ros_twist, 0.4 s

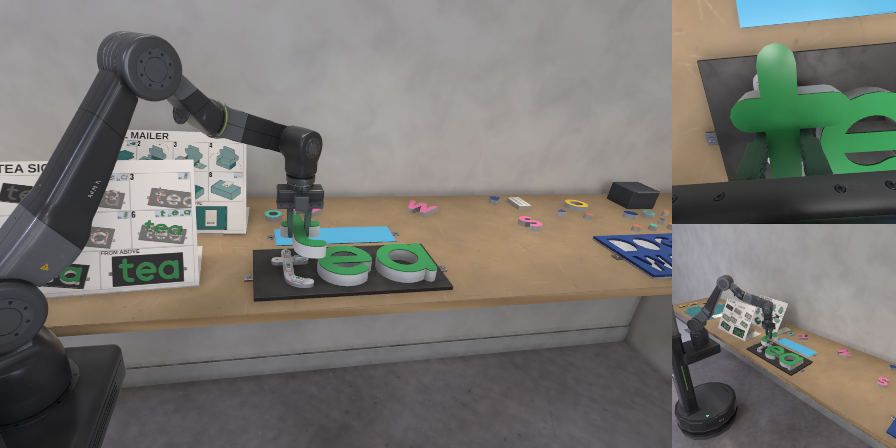R 391 -506 104, 0 1 -100, 0 -100 -1, 29. Base. Camera -532 -392 586, 88 -20 -44, -19 -98 6

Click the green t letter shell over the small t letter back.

twist: {linear: {x: 0.001, y: -0.017, z: -0.035}, angular: {x: 0.00, y: 0.00, z: 0.00}}
gripper: {position: 0.001}
cmd_vel: {linear: {x: 0.000, y: 0.000}, angular: {z: 0.000}}
